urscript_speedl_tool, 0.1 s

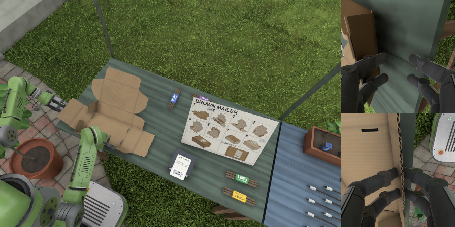R -332 1021 373, -10 97 24, -41 18 -89, 0, tips 18 -5 144, 18 7 145, -18 11 144, -18 -2 143. L -591 1027 581, 70 69 -19, -65 72 26, 29, tips 18 23 147, 18 -22 147, -18 -23 147, -18 23 147. Base. Camera 1079, 3 88 48, 100 -3 0

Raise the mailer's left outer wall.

speedl(in_tool([0.000, 0.000, 0.000, 0.00, 0.00, 0.00]), a=5) # right
rq_move(255) # right
set_thumb([0.000, 0.000, 0.000]) # right
set_index([0.000, 0.000, 0.000]) # right
set_middle([0.000, 0.000, 0.000]) # right
set_ring([0.000, 0.000, 0.000]) # right
speedl(in_tool([0.020, -0.151, -0.008, -0.35, 0.24, 0.00]), a=5) # left
rq_move(194) # left
set_thumb([0.000, 0.000, 0.000]) # left
set_index([0.000, 0.000, 0.000]) # left
set_middle([0.000, 0.000, 0.000]) # left
set_ring([0.000, 0.000, 0.000]) # left
set_base([0.000, 0.000, 0.00])
